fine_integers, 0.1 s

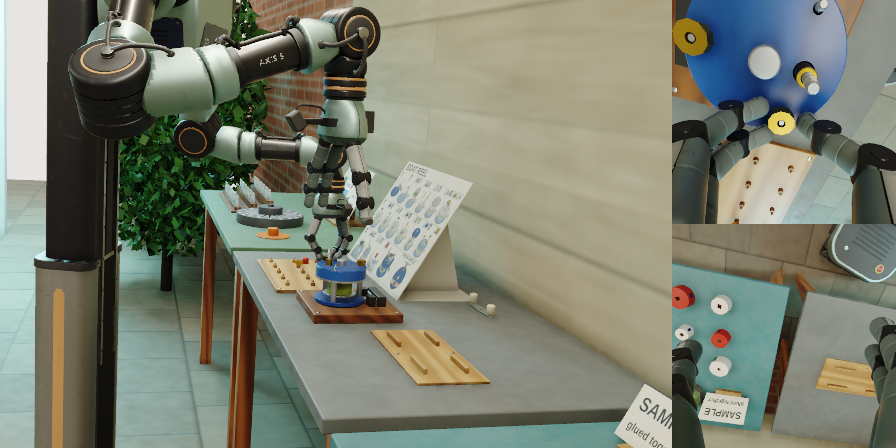R 384 -370 349, 3 0 -100, -50 87 -1, 126, tips 0 -75 146, 12 74 147, -12 74 147. L 348 333 125, 0 0 -100, -86 -51 0, 19, tips 0 18 145, 12 -20 147, -12 -16 145. Base. Camera 407 -1477 519, -2 98 -18, 100 4 7
38357,-37042,34894,-8087,30094,-71,12610,0,-7494,14556,1152,7369,14672,-1151,7369,14671,34771,33345,12451,27289,-15535,-52,1889,0,1841,14501,1152,-1963,14656,-1151,-1554,14478,0,0,0

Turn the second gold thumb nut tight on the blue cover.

38355,-37044,34893,-8085,30091,-72,12610,0,-7487,14559,1151,7361,14675,-1152,7361,14675,34733,33303,12469,29387,-11046,-69,1497,0,1441,14601,1151,-1475,14661,-1151,-1942,14676,0,12,3
